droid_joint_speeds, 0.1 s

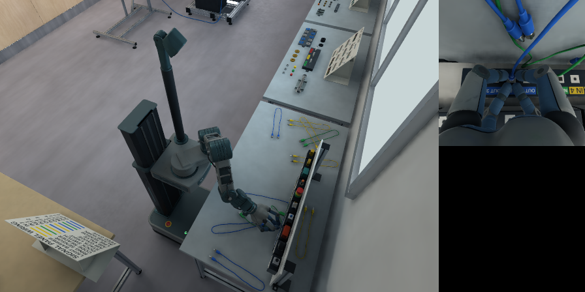R joints -52 101 43 115 -41 -13 -94, 635 -78 74, 81 5 -59, 37 73 57, 17, tips 0 -23 156, 23 0 156, 0 13 154, -13 0 154. Torso joints 580. Base. Camera 589 -611 1385, -27 53 -81, 90 44 -1

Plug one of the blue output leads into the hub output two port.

[-0.16, 0.34, 0.21, 0.15, -0.41, -0.45, -0.39, 0.90, 0.000, 0.000, 0.000, 0.000, 0.000, 0.000, 0.000, 0.000, 0.000, 0.000, 0.000, 0.000, 0.000, 0.000, 0.000, 0.00]
